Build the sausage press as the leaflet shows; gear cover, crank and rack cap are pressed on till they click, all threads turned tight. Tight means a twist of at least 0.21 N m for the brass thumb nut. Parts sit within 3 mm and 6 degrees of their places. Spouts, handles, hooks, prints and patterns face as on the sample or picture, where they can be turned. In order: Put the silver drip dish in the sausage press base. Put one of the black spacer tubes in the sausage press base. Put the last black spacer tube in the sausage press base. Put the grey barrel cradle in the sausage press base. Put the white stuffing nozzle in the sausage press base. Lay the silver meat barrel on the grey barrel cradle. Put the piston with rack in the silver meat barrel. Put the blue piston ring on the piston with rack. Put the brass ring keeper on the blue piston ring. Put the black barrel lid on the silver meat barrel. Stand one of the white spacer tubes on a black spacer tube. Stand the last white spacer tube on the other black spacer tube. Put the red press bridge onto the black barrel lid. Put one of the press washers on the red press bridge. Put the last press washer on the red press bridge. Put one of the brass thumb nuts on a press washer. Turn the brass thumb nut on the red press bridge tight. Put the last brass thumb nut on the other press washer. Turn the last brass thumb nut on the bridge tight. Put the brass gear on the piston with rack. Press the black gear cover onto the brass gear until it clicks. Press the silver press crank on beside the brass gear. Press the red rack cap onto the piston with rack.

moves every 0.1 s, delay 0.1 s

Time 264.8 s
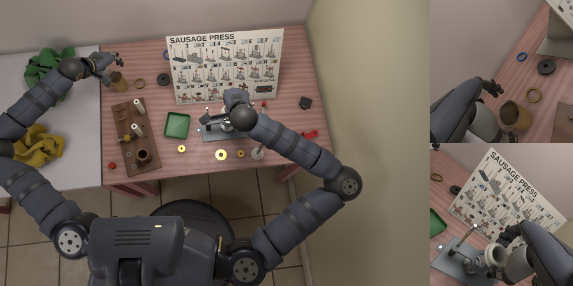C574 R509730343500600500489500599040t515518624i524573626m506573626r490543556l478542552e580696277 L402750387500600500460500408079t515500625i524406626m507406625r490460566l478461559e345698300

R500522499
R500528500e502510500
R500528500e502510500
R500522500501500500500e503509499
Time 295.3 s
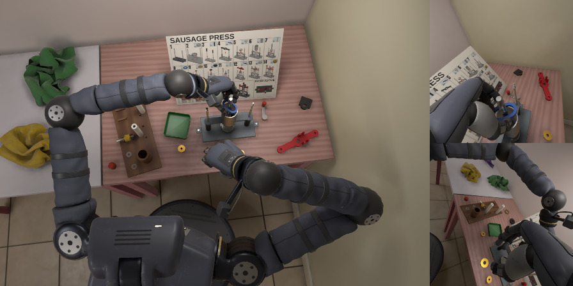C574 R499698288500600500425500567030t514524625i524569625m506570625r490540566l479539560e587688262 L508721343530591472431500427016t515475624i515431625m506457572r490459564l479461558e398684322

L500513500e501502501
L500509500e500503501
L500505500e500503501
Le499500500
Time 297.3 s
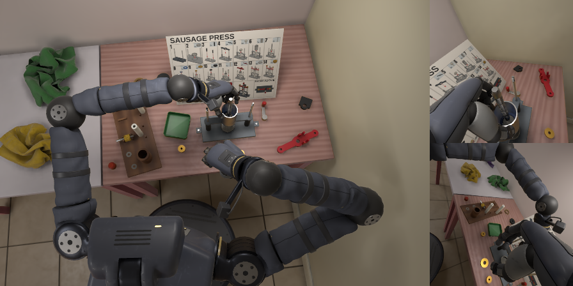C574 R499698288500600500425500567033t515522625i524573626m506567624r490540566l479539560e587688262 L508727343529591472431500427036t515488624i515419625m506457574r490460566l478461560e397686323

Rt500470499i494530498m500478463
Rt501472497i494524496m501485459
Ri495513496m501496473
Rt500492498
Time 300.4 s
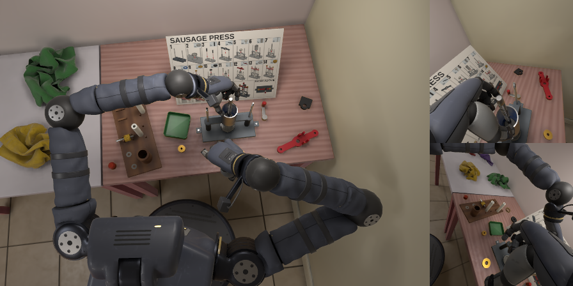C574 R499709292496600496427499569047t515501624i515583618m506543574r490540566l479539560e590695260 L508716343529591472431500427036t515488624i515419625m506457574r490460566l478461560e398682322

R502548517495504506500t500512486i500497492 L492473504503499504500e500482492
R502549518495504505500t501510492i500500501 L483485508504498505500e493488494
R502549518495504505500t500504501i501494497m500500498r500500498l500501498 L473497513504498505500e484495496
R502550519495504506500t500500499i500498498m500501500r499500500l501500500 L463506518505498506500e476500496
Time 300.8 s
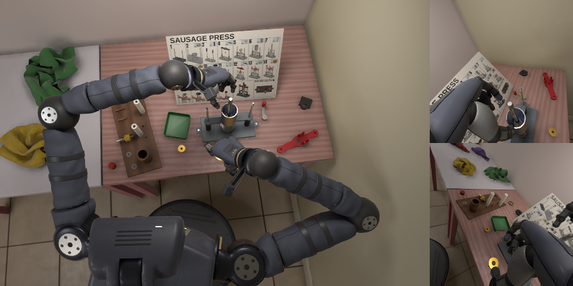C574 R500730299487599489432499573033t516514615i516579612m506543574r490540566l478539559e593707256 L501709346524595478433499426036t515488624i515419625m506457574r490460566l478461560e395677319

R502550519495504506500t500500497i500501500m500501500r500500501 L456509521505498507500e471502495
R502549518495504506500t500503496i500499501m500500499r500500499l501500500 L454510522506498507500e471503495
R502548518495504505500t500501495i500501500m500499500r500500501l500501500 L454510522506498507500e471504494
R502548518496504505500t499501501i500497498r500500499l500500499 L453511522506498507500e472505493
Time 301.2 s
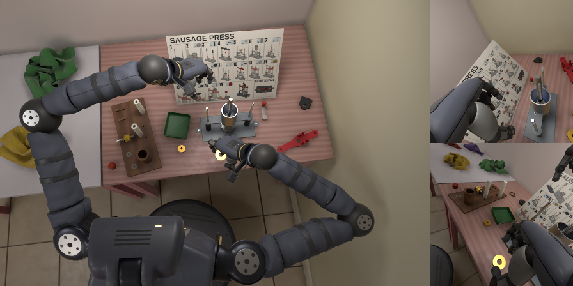C574 R500748306479596483435499576031t516515612i516578611m506544573r490540565l479539559e594715254 L484713355516598486435500424036t515488624i515419625m506457574r490460566l478461560e386678318

R502547517496504505500t500498498i500501498m500500501r500500501l500500501 L454511522506498507500e473505492
R502540514496504505500t500500499i500500499 L455511521505498507500e475505492
R502532511497503504500t500504498i500497500m500500498r500500498l500500499 L457510520505498507500e477505492
R501522508498502502500t499500500i500500499m501500500r500500499l500500499 L462509518505499506500e481505493
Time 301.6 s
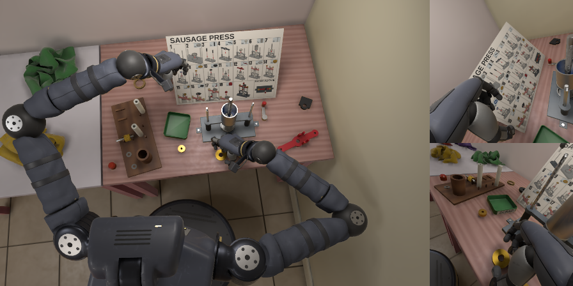C574 R501768313470593477440500580030t515515610i516577609m506544574r490540566l479539560e593724254 L462718366506600495438500422036t515488624i515419625m506457574r490460566l478461560e372681314

R500514506499501501500t500499498i500502500m500500501r500500501l500499500 L469507515504499505500
R500507503r500500501l500500501 L478504510503499504500
Rr500500501 L486503506
L494501503
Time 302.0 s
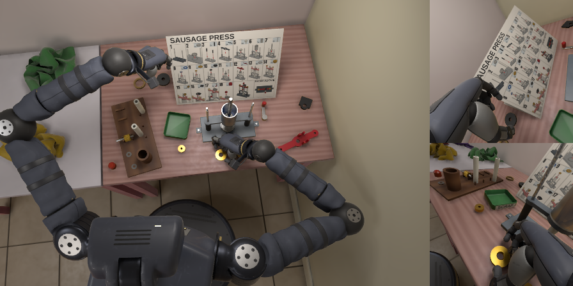C574 R501772315469592477440500580031t515515608i516579609m506543574r490540566l479539560e592726255 L452720371501600500439500421036t515488624i515419625m506457574r490460566l478461560e368682312

hold
L500500500
hold
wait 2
R500505500
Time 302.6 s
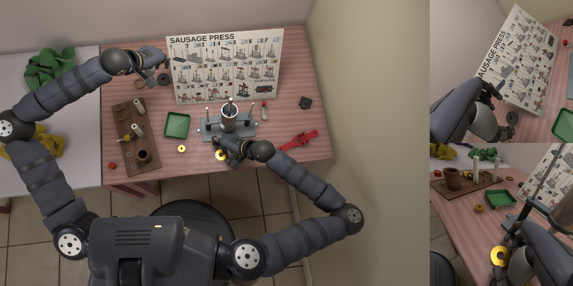C574 R501772315469592477441500580032t515514608i516579609m506543575r490540566l478539560e592726255 L451721371500600500439500421036t515488624i515419625m506457574r490460566l478461560e367683312

R500511501
R500513501
R500510500
R500505500
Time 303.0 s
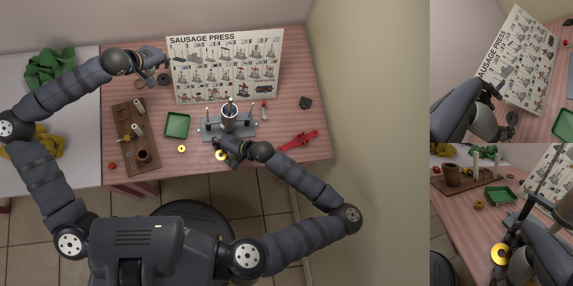C574 R501776315469592477440500580032t516514608i516579609m506543575r490540566l478539560e592727255 L451721371500600500439500421036t515488624i515419625m506457574r490460566l478461560e367683312

hold
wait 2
Rt500505499i500495499
hold
hold
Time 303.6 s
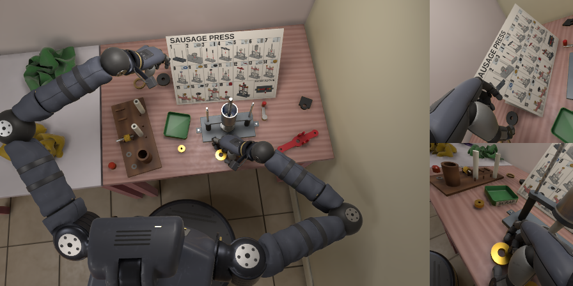C574 R501776315469592477440500580029t516516607i516577608m506543575r490540566l478539560e592727255 L451721371500600500439500421036t515488624i515419625m506457574r490460566l478461560e367683312

Rt501505500i501495500
Ri501495500
Rt500499500i500499500
Rt499502499i500497499m500500499r500500499l500500499
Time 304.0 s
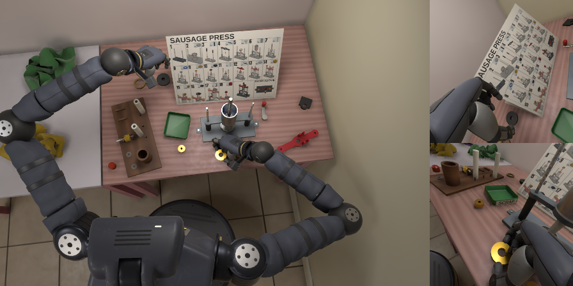C574 R501777315469592477440500580024t517520607i517573608m506543575r490540566l478539560e592728255 L451721371500600500439500421036t515488624i515419625m506457574r490460566l478461560e367683312

Rt500506498i501494497m500500497r500500497l501500497
Rt500508498i501493497
Rm500500497r500500497l501501497
Rm500500497r500500497l501501497
Rt500504499i501496499m500500497r500500497
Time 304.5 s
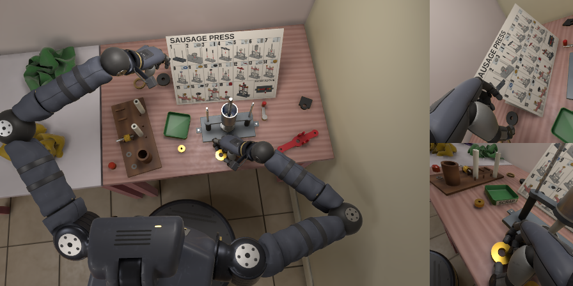C574 R501777315469592477440500580023t517520606i517572607m506544571r490540562l479540556e592728255 L451721371500600500439500421036t515488624i515419625m506457574r490460566l478461560e367683312

Rt500503499i501497499m500500497r500500497l500500498
Rm500500497r500501497l500500498
R500497500m500500497l500501498
R501490500i500496499l500501499
R503478500
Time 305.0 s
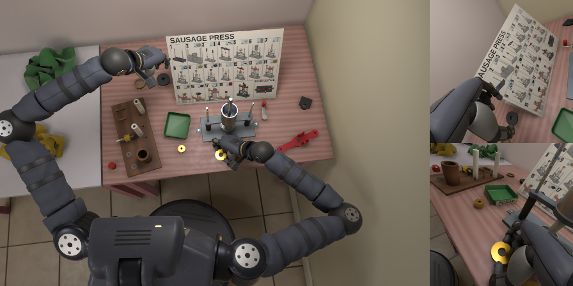C574 R501776315469592477440500580023t517520606i517573607m506544566r490541558l479541553e592727255 L451721371500600500439500421036t515488624i515419625m506457574r490460566l478461560e367683312

R505467501500498500500m500501499r499501500
R506458502500497500500
R507451502500497500500t500503499i501495499r500501499e502482501
R509447501500497500500t500504499m500500499l500500499e501480502
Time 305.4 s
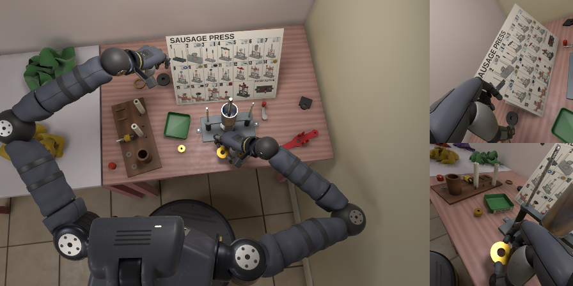C574 R503764315469592476439500579023t517520606i517573607m506544565r490541558l479541553e593723254 L451721371500600500439500421036t515488624i515419625m506457574r490460566l478461560e367683312

R509446502500497500500t500505499i501494499m500500498r500501498e500481504
R508447502499497500500t500506498i501493498l500501499e500483505
R508447502499496500500t500507498
R509447502500496500500i501492498r500501499
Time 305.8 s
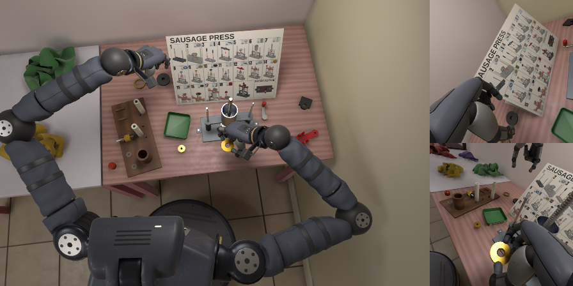C574 R507738316471592475435500576023t517520607i517572608m506545563r490542557l478542552e593713257 L451720371501600500439500421036t515488624i515419625m506457574r490460566l478461560e367682312

R508447503500497500500t500509497i501491497
R506449509500497500500
R503453519500496500500
R500461531e481480532
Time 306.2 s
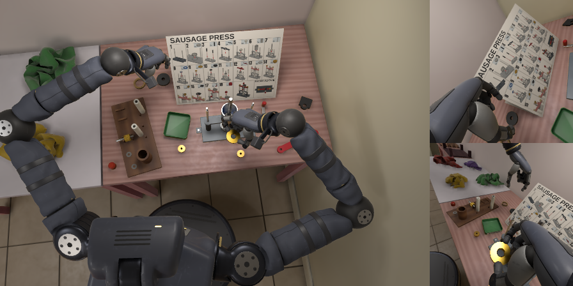C574 R510719318472592474432500573023t517520607i517572608m506545563r490543556l478542551e591708261 L451721371500600500439500421036t515488624i515419625m506457574r490460566l478461560e367682312

R496471541499497500500
R494480543
R493487538500498500500
R495492529
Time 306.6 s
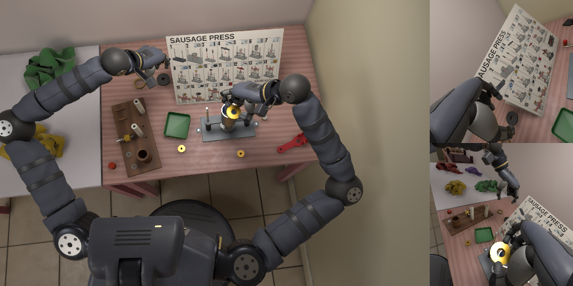C574 R509704335473592471428500570023t517520607i517572608m506545563r490543556l478542551e579701279 L451721371500600500439500421036t515488624i515419625m506457574r490460566l478461560e367683312

R496495519
R498497510
R499499504
hold
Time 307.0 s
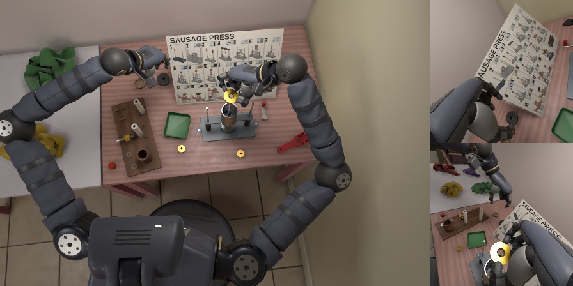C574 R508703342473592471428500569023t517520607i517572608m506545563r490543556l478542551e575699283 L451721371500600500439500421036t515488624i515419625m506457574r490460566l478461560e367683312

hold
hold
R500506500500500498500
R500512500499500496500
R500514500
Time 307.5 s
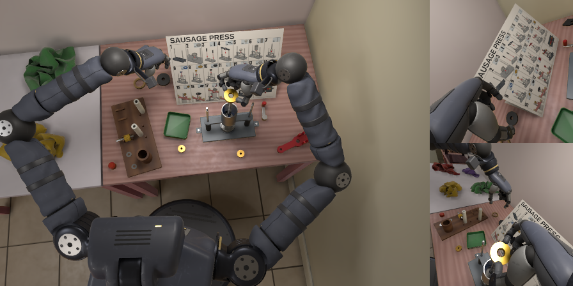C574 R508704343475592471428502569023t517520607i517572608m506545563r490543556l478542551e575700283 L451721371500600500439500421036t515488624i515419625m506457574r490460566l478461560e367683312

R500511500499500499500
R501509499
R500509499
R500516500e505504495
